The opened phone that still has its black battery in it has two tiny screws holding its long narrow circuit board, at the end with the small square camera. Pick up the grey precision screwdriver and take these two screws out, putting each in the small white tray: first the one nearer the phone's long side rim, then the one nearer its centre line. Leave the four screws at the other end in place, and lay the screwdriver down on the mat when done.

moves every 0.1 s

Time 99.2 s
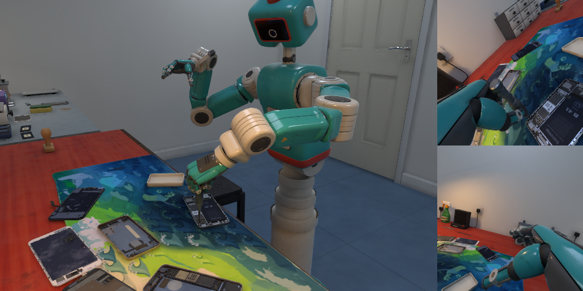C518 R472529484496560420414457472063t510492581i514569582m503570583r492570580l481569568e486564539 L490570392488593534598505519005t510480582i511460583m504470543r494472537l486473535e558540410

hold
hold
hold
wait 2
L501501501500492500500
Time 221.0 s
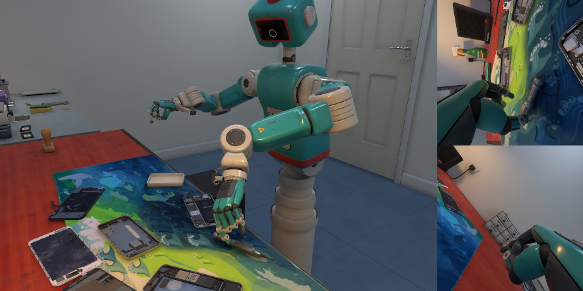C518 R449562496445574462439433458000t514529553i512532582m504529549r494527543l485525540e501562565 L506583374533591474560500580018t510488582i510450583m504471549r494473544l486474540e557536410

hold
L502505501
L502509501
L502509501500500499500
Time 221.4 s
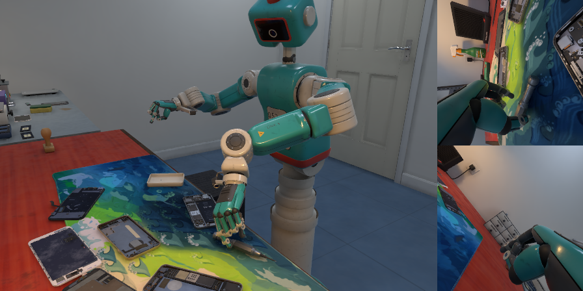C518 R449562496445574462439433458000t514529553i512532582m504529549r494527543l485525540e501562565 L507585374534591474560500580018t510488582i510450583m504471549r494473544l486474540e557537410

L502507500
L502505500
hold
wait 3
L501500501t500493500i500505500
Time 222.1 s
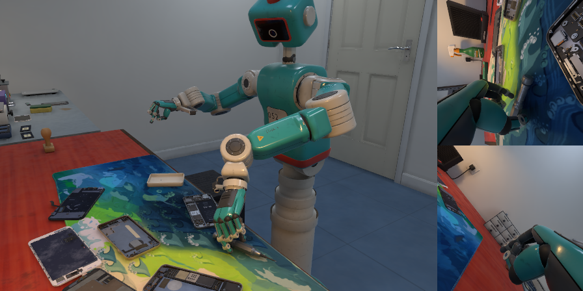C518 R449562496445574462439433458000t514529553i512532582m504529549r494527543l485525540e501562565 L507587374534590474560500580018t510488582i510450583m504471549r494473544l486474540e556538411

hold
Lt500493500i500505500
Lt500494500i500505500
Lt500494500i500505500
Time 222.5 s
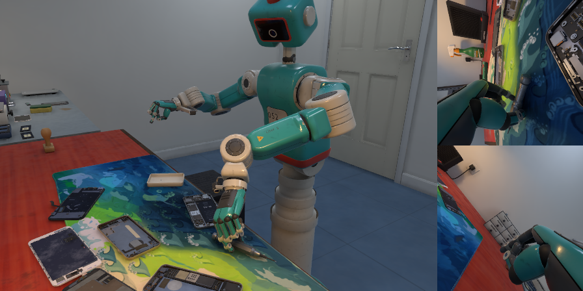C518 R449562496445574462439433458000t514529553i512532582m504529549r494527543l485525540e501562565 L507587374534590474560500580008t510481583i510455583m504471549r494473544l486474540e556538411

Lt500494500i500505500
Lt500498500i500504500
Lt501493497i501506498m500500499l500500499
Lt501489496i502510497m500500498r500500498l500500498
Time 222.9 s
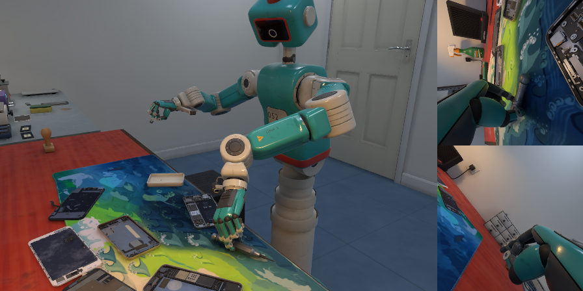C518 R449562496445574462439433458000t514529553i512532582m504529549r494527543l485525540e501562565 L507587374534590474560500580004t510479583i510458583m504471549r494473544l486474539e556538411

hold
Lt501488497i502511497m500500498
Lm500500498r500500498l500500498
Lt501489497m500500498
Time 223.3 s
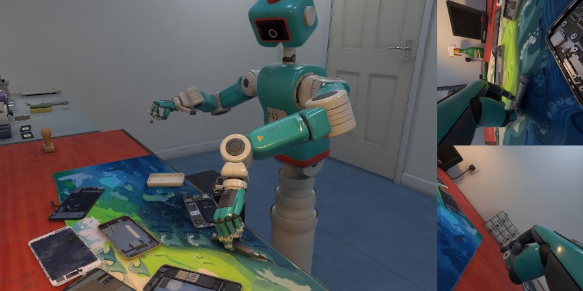C518 R449562496445574462439433458000t514529553i512532582m504529549r494527543l485525540e501562565 L507587374534590474560500580003t510477583i511457583m504471546r494474541l486474537e556538411

Lm500500498r500500498
hold
Lm500500498r500500498l501499498
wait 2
L503486500507500509500
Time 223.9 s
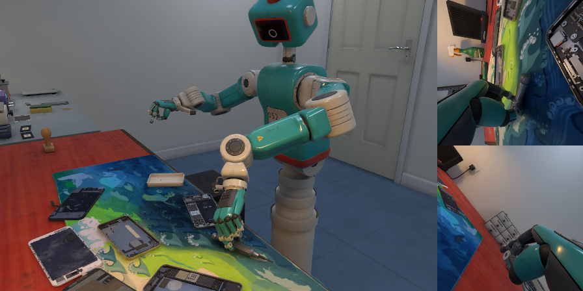C518 R448562496445574462439433458000t514529553i512532582m504529549r494527543l485525540e501562565 L507587374533591475560500580003t510477583i511457583m504471544r494474538l486473534e556538411

L504474500513501518500
L504472502516502522500
L504478504517502521500
L504484506517502521500t502489496i500511496m500500499r500499500
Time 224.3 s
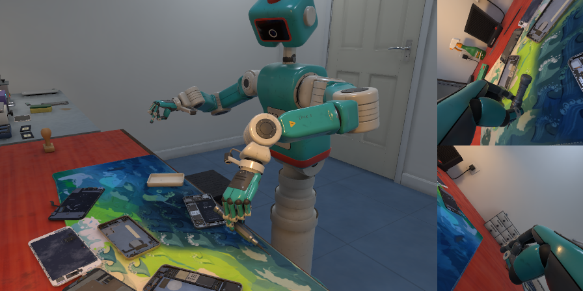C518 R449562496445574462439433458000t514529553i512532582m504529549r494527543l485525540e501562565 L507577375503600498562500578003t509477583i511457583m504471544r494474538l486473534e567535408

L503487507517502521500
L503488508517502521500
L504489508517502520500
L504489508517502520500
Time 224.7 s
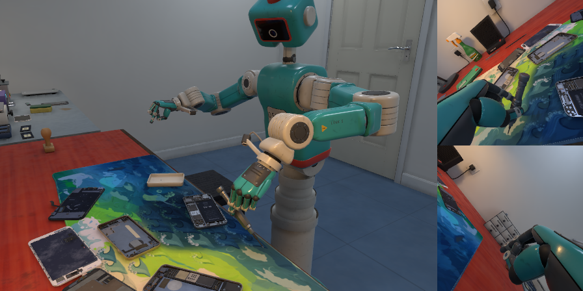C518 R449562496445574462439433458000t514529553i512532582m504529549r494527543l485525540e501562565 L508572379474594523564499576003t510478582i510458583m504471543r494473538l486473534e576537408

L504489508518502521500
L503490508518502521500
L503492508517501521500
L504497507517501520500
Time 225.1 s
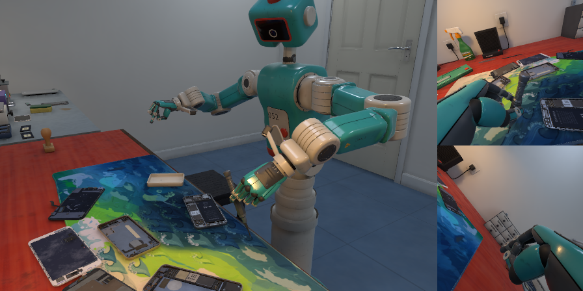C518 R449562496445574462439433458000t514529553i512532582m504529549r494527543l485525540e501562565 L508568382449573545566500575003t510478582i510458583m504471543r494473538l486473534e583539409

L506501505518501520500
L506503504519500520500
L505504503517500519500
L504502502510500513500
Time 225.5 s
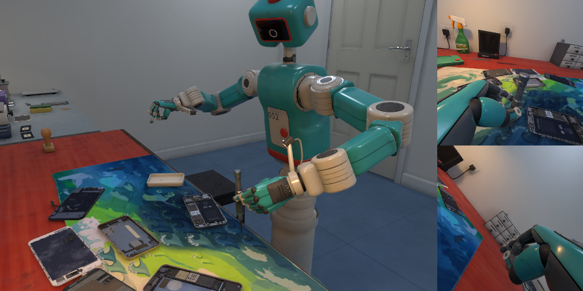C518 R449562496445574462439433458000t514529553i512532582m504529549r494527543l485525540e501562565 L510569384433544559566500575003t510478582i510458583m504471543r494473538l486473534e585544410

L502500502504500505500
hold
hold
hold
L501501502
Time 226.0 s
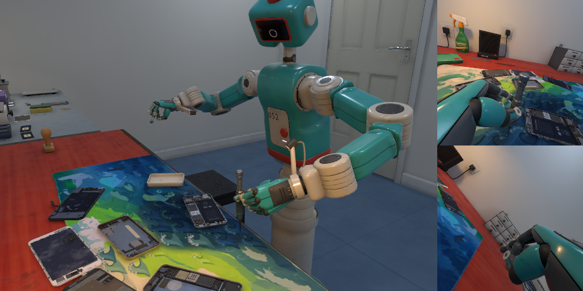C518 R449562496445574462439433458000t514529553i512532582m504529549r494527543l485525540e501562565 L510569384432542560566500575003t510478582i510458583m504471543r494473538l486473534e585544410

L501503502
L501504502
L501504502499500499500
L500502502495500495500
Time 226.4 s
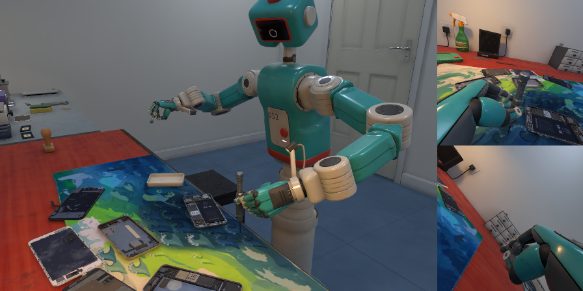C518 R449562496445574462439433458000t514529553i512532582m504529549r494527543l485525540e501562565 L510571384432543560566500575003t511477582i510458583m504471543r494473538l486473534e585545410

L500500502491500490500t499490497
L500498502489500487500
L500498501488500486500
L499499501488500487500
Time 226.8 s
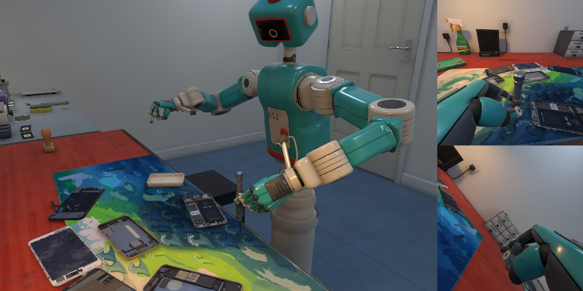C518 R449562496445574462439433458000t514529553i512532582m504529549r494527543l485525540e501562565 L510571384441561553567500575004t512478583i510458583m504471543r494473538l486473534e586542410

L499499502488500487500
L500498503488500486500
L500498502488500486500t497489496
L499499502488500487500
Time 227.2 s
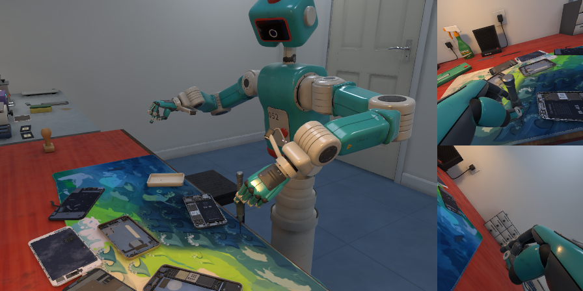C518 R449562496445574462439433458000t514529553i512532582m504529549r494527543l485525540e501562565 L510571384455580541567500575004t511478583i510458583m504471543r494473538l486473534e585540410

L499499502488500487500
L499499502488500487500
L499499502488500487500
L499499502488500487500
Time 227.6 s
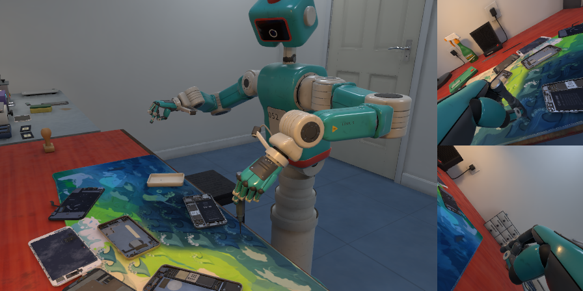C518 R449562496445574462439433458000t514529553i512532582m504529549r494527543l485525540e501562565 L510571384471592525566500575003t509478582i510458583m504471543r494473538l486473534e582538409

L499499503488500487500
L499499503488500487500
L500499502489500488500
L500499501493500492500t502489497i502511497
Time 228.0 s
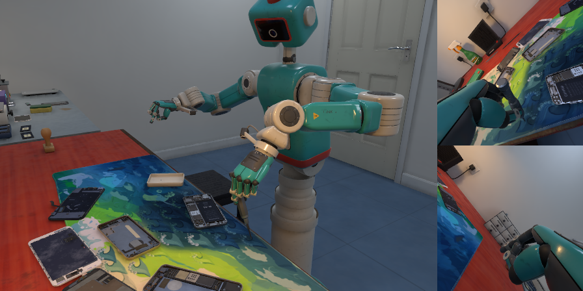C518 R449562496445574462439433458000t514529553i512532582m504529549r494527543l485525540e501562565 L509571385490599509566500575003t507478582i510458583m504471543r494473538l486473534e578537409

hold
L501495501
L500490502500501501500
L494486505501504501500
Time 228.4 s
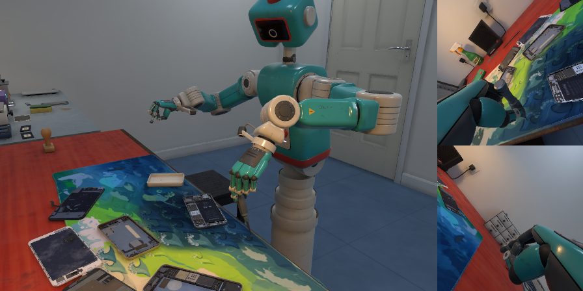C518 R449562496445574462439433458000t514529553i512532582m504529549r494527543l485525540e501562565 L509569385492599507567500574004t508478583i511458583m504471543r494473538l486473534e577536408

L488485508502508502500
L485489508504512503500t503489496i501511496
L486496507505515503500
L487500507505517504500
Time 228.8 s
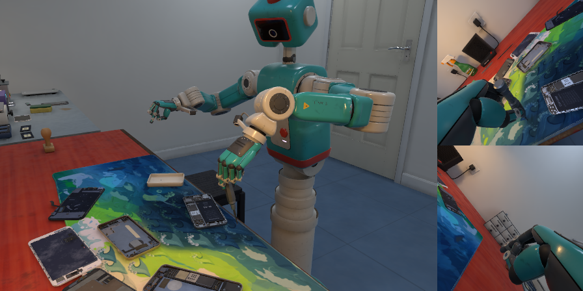C518 R449562496445574462439433458000t514529553i512532582m504529549r494527543l485525540e501562565 L503565388491599513578499563004t509478582i510458583m504471543r494473538l486473534e573536408

L486500507504517504500
L486499507505517504500
L486499507505517504500
L487500506505517504500
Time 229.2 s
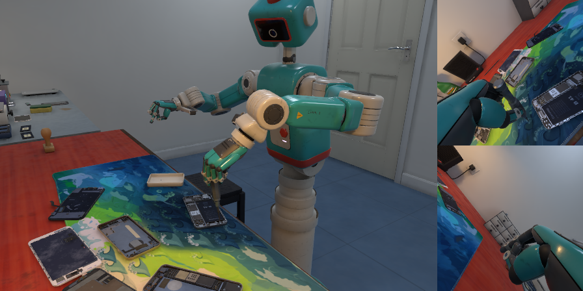C518 R449562496445574462439433458000t514529553i512532582m504529549r494527543l485525540e501562565 L497565390489597523591500541004t509478582i510458583m504471543r494473538l486473534e567537408

L487500506504517504500
L489503506504514504500
L492506506503511503500
L496505504
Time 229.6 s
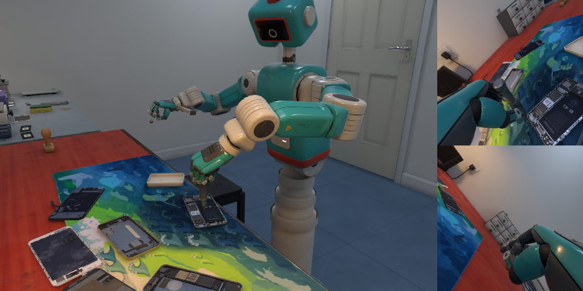C518 R449562496445574462439433458000t514529553i512532582m504529549r494527543l485525540e501562565 L492566392490595531598503522004t509478582i510458583m504471543r494473538l486473534e560539410

L500502502500502500500
hold
hold
L501499501
Lt503489497
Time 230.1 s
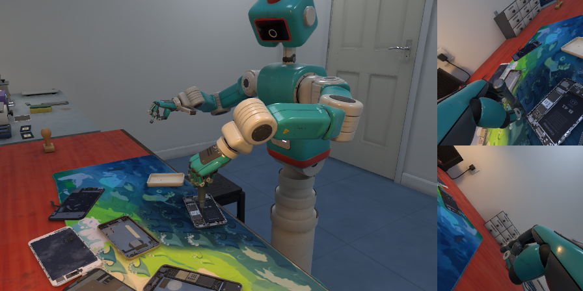C518 R449562496445574462439433458000t514529553i512532582m504529549r494527543l485525540e501562565 L491567393491595531598503520004t509478582i510458583m504471543r494473538l486473534e559539410

hold
hold
L502500501504500501500
L503502501508501501500
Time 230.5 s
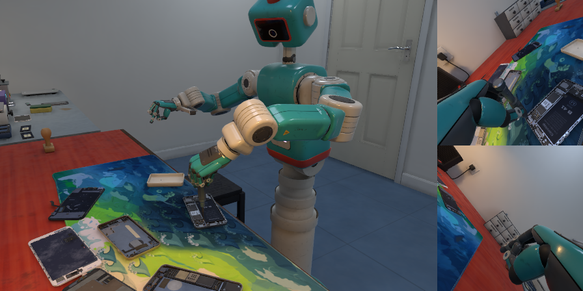C518 R449562496445574462439433458000t514529553i512532582m504529549r494527543l485525540e501562565 L492567393490593535598503520004t511478583i510459583m504471543r494473538l486473534e559540410

L503504501510501501500
L502506502510500501500
Lt500488496
L502501502502500500500
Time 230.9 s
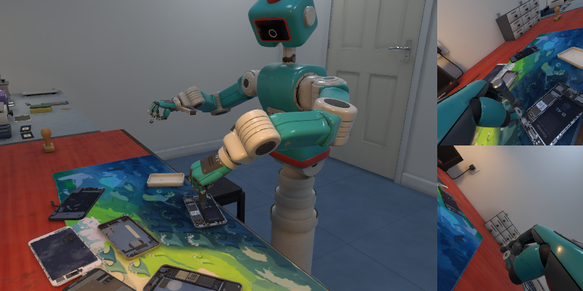C518 R449562496445574462439433458000t514529553i512532582m504529549r494527543l485525540e501562565 L492569393489589544598502520004t511478583i510458583m504471543r494473538l486473534e557542411

hold
hold
hold
L501499501499500501500
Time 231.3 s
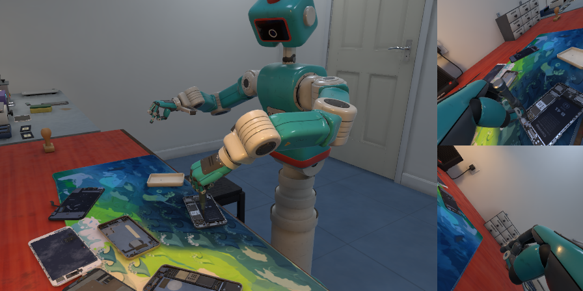C518 R449562496445574462439433458000t514529553i512532582m504529549r494527543l485525540e501562565 L492569393489589545598502520004t510478583i510458583m504471543r494473538l486473534e557542411

L501500500498500502500
L501500500498500501500
hold
hold
L502499502
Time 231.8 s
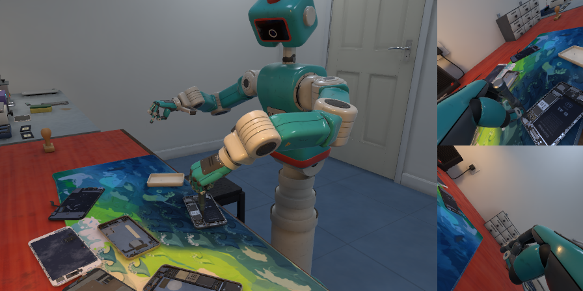C518 R449562496445574462439433458000t514529553i512532582m504529549r494527543l485525540e501562565 L492569392488590543598503520004t510478583i510458583m504471543r494473538l486473534e557542410

hold
hold
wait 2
L502499503
L502500503
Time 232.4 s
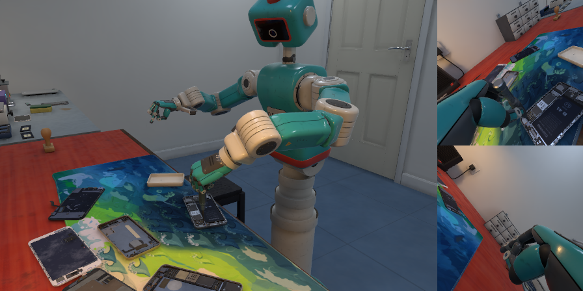C518 R449562496445574462439433458000t514529553i512532582m504529549r494527543l485525540e501562565 L492569393488590543598503519004t510478583i510458583m504471543r494473538l486473534e557542410

hold
L501501501
L501502501
hold
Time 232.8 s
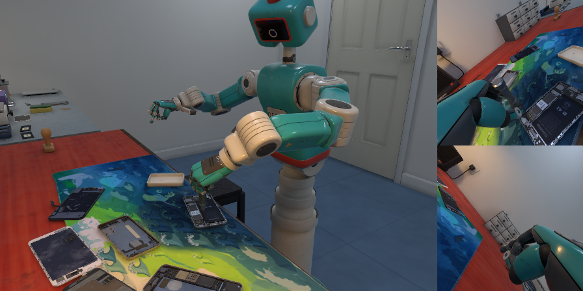C518 R449562496445574462439433458000t514529553i512532582m504529549r494527543l485525540e501562565 L492570393488590543598503520004t510478583i510458583m504471543r494473538l486473534e557542410

hold
Lt499489497
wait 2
L502502501500492500500
L502502501500485500500
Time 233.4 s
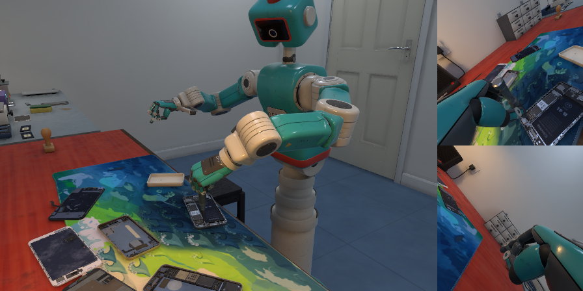C518 R448562496445574462439433458000t514529553i512532582m504529549r494527543l485525540e501562565 L492570393486589543597503524004t510478583i510458583m504471543r494473538l486473534e559542410

L503501502500482500500
L503501502500481500500
L502501502500481500500
L502501502500481500500
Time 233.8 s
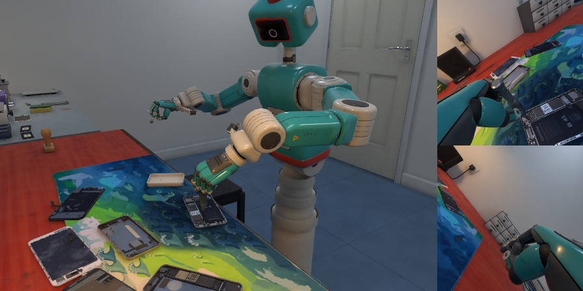C518 R449562496445574462439433458000t514529553i512532582m504529549r494527543l485525540e501562565 L492570393476590538588503548004t508478583i510459583m504471543r494473538l486473534e566541409

L502501501500481500500t503488496e508494499
L502501501500481500500
L502501502500481500500
L502501502500481500500
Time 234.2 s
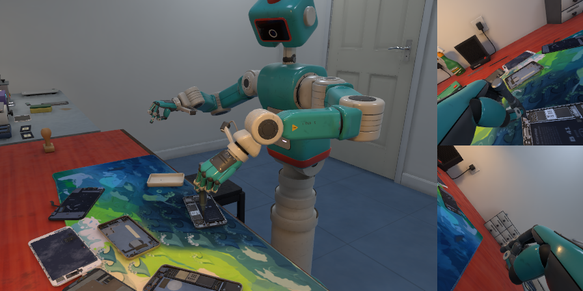C518 R449562496445574462439433458000t514529553i512532582m504529549r494527543l485525540e501562565 L492570393467590530571503570004t510478583i510458583m504471543r494473538l486473534e570539408

L501501502500481500500
L501501502500481500500
L501501502500481500500
L502501502499481500500t500489496
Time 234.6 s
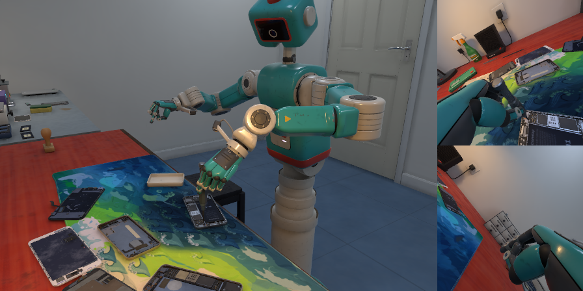C518 R449562496445574462439433458000t514529553i512532582m504529549r494527543l485525540e501562565 L492570393460590520550503587004t510478583i510458583m504471543r494473538l486473534e570539408

L502501502499481500500
L501500501500481501500
L501500501500481501500
L501500502500481500500e487498501
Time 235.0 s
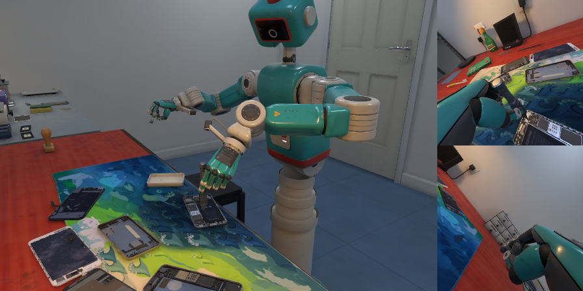C518 R449562496445574462439433458000t514529553i512532582m504529549r494527543l485525540e501562565 L492570393456589508525504597004t510478582i510458583m504471543r494473538l486473534e567539408

L501500502500481500500
L501500501500481500500
L501500501500481500500
L501501502500481500500
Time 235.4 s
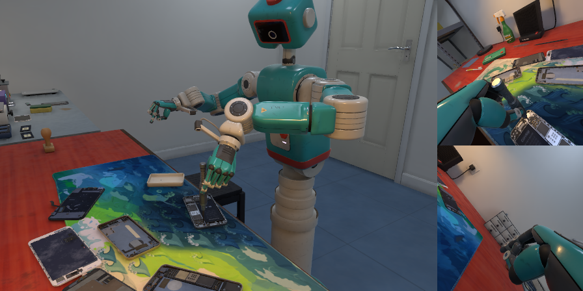C518 R449562496445574462439433458000t514529553i512532582m504529549r494527543l485525540e500563565 L492570393455589496498503600004t510478582i510458583m504471543r494473538l486473534e561539409

L501500502500481500500
L501500501500481500500
L501501501500481500500
L501501502500481500500
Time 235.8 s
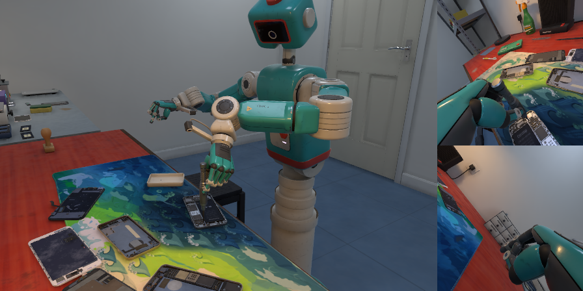C518 R449562496445574462439433458000t514529553i512532582m504529549r494527543l485525540e500563565 L492570393458589484470503595004t510478582i510458583m504471543r494473538l486473534e555539411

L501500502500481500500
L500500501500481500500e480498509
L500500501500481500500
L501500501500482500500
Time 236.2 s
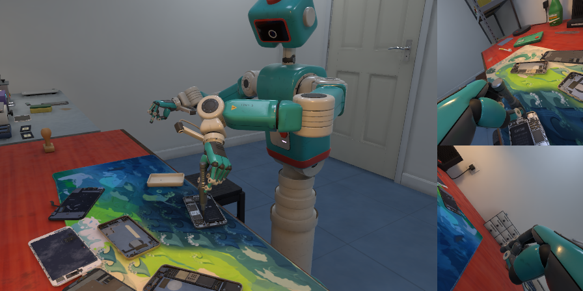C518 R448562496445574462439433458000t514529553i512532582m504529549r494527543l485525540e500562565 L492570394464589473445504584004t509478582i510458583m504471543r494473538l486473534e547539414

L501501501500482500500
L501501500500481500500
L501500500500481500500
L501500500500483500500
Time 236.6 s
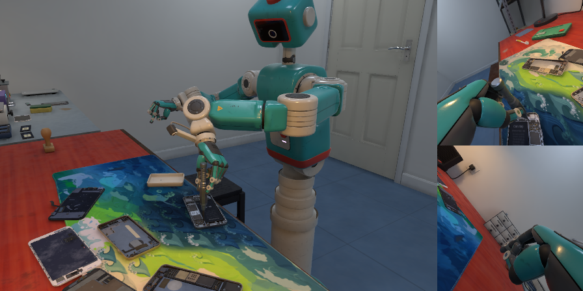C518 R448562497445574462439433458000t514529553i512532582m504529549r494527543l485525540e500563565 L492570394473589464425504566004t510478582i510458583m504471543r494473538l486473534e540540418

L501500500500489500500
hold
hold
hold
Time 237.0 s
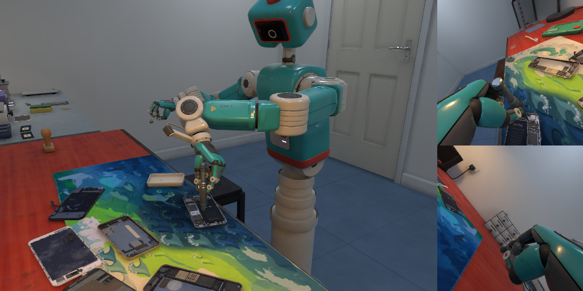C518 R448562497445574462439433458000t514529553i512532582m504529549r494527543l485525540e501563565 L492570394477589462419504558004t509478582i510458583m504471543r494473538l486473534e537540420

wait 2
L502498500
L502497500500502500500
L502497500500514500500
L503497500500527500500
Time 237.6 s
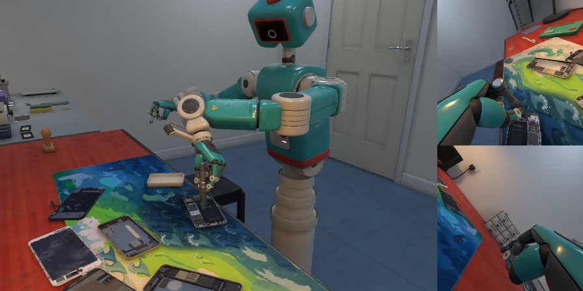C518 R448563496445574462439433458000t514529553i512532582m504529549r494527543l485525540e501563565 L492569393474590464424504565004t509478582i510458583m504471543r494473538l486473534e539539419

L504498500500534500500e529496482
L503498499500536500500
L502499499500536500500
L502499499500535500500
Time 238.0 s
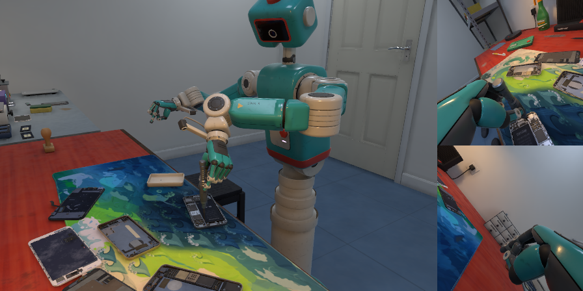C518 R449562496445574462439433458000t514529553i512532582m504529549r494527543l485525540e501562565 L492569394460590481465504594004t509478582i510458583m504471543r494473538l486473534e553538412

L502499499500535500500
L501499499500535500500
L501500499500535500500
L501500498500535500500t503488497e520498497
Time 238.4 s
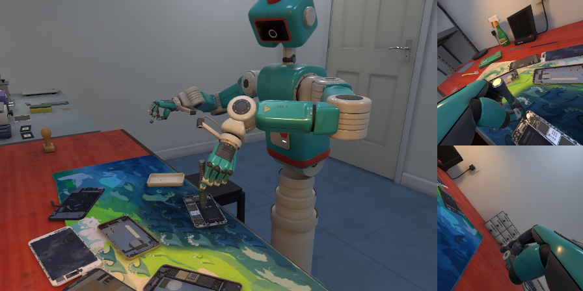C518 R449562496445574462439433458000t514529553i512532582m504529549r494527543l485525540e501562565 L492569394456590503515504599004t509478582i510458583m504471543r494473538l486473534e565539409

L501500498501535499500
L500499499501536499500
L500499499500536500500
L500499499499535501500
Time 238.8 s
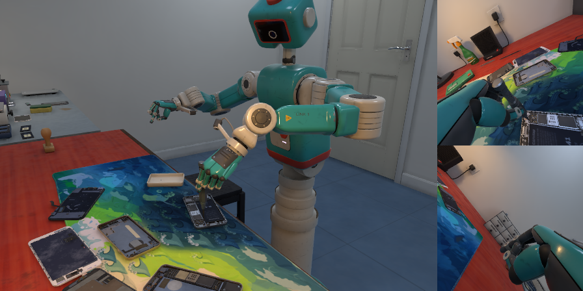C518 R449562496445574462439433458000t514529553i512532582m504529549r494527543l485525540e500563565 L492569393464590525562503578004t511478583i510458583m504471543r494473538l486473534e570539408

L500499499499535500500
L499500500500536500500
L499500500500536500500t500488496i502510497
L499500501500534500500
